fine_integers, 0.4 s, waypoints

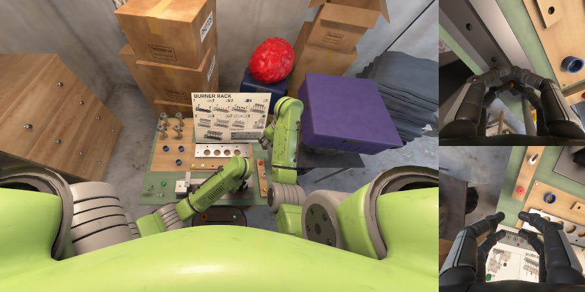R 455 -247 154, 0 0 -100, -35 94 0, 22, tips 19 -19 146, 18 19 147, -18 19 147, -18 -19 146. L 272 -73 56, 0 0 -100, 82 -57 0, 0, tips 18 6 146, 18 -9 146, -18 -14 145, -18 13 145. Base. Head 0 62. Camera 97 -1 806, 47 0 -88, 0 -100 0
45480,-24732,15419,5508,-30890,-22,2159,1872,-1880,14617,1842,1879,14674,-1842,1926,14670,-1842,-1925,14631,27166,-7328,5621,27778,14612,-3,0,1842,643,14558,1842,-900,14565,-1842,-1364,14535,-1842,1306,14487,0,0,0,-17,10826

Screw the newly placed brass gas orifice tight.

45471,-24702,15429,5509,-30891,-14,2182,1873,-1801,14593,1842,1912,14684,-1842,1979,14638,-1842,-1909,14632,25718,-7080,5558,19051,24945,18,1922,1842,1770,14660,1842,-1731,14664,-1842,-1949,14651,-1842,2040,14593,1,-7,-1,-24,10825
